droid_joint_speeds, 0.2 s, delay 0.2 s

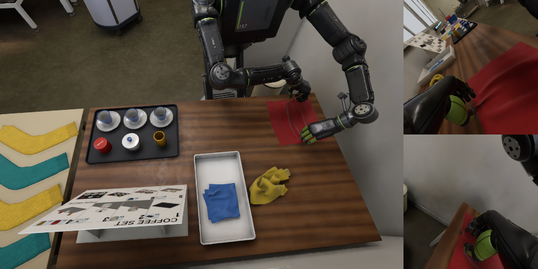R joints 66 0 -88 90 61 -54 8, 350 208 49, 0 3 -100, 12 99 3, 21, tips 13 29 123, 23 65 127, 2 65 126, -13 63 122, -28 65 110. L joints 70 29 -71 49 108 -78 -80, 574 178 49, -1 0 -100, 6 100 0, 21, tips 14 -29 124, 23 -65 127, 3 -65 126, -12 -62 121, -28 -64 109. Torso joints 390. Base. Camera 850 -374 802, -44 9 -90, 18 98 1

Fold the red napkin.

[-0.02, 0.00, -0.01, -0.05, 0.01, 0.03, -0.05, 0.50, 0.003, -0.011, -0.002, -0.003, 0.011, -0.003, 0.003, 0.010, -0.007, 0.000, 0.010, 0.001, 0.000, 0.014, -0.004, -0.04, 0.00, 0.00, 0.02, -0.01, 0.03, -0.01, 0.51, -0.002, 0.007, 0.002, -0.003, -0.008, 0.003, 0.002, -0.010, 0.004, 0.001, -0.016, 0.000, 0.001, -0.012, 0.002, 0.000, 0.000, 0.000, 0.00]
